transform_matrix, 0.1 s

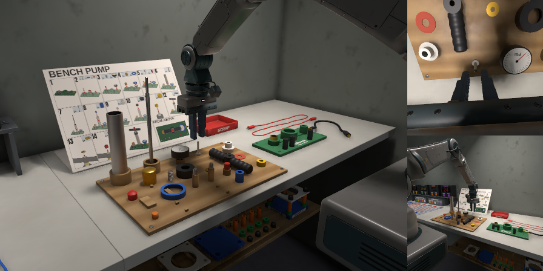R 670 93 68, 1 -1 -100, -6 100 -1, 19. Base. Camera -61 591 386, 77 -54 -34, -58 -81 0
matrix: -0.998 -0.065 0.010 0.670 -0.065 0.998 -0.007 0.093 -0.009 -0.008 -1.000 0.068; gripper: 0.019
base: 0.000 0.000 0.000

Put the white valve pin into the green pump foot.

matrix: -0.998 -0.064 0.010 0.669 -0.065 0.998 -0.007 0.093 -0.010 -0.008 -1.000 0.061
